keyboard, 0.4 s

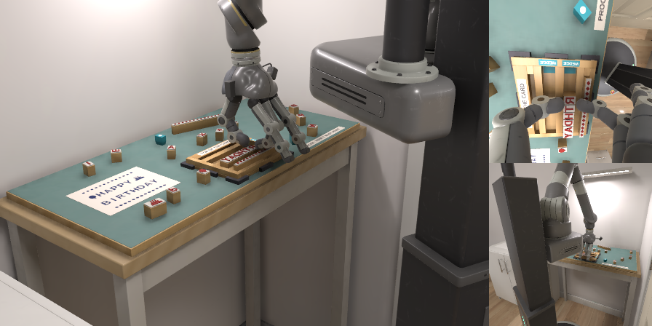R 10 476 1216, 6 100 -6, 78 -8 -62, 19, tips 0 -23 158, 30 110 168, 0 20 160, -30 113 166. Base. Camera 1387, -1 39 92, 100 1 0

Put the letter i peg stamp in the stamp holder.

> a11 r17 s2 e1 z10 thumb 0 -5 0 index 0 11 -9 middle 0 5 0 ring 0 5 -5
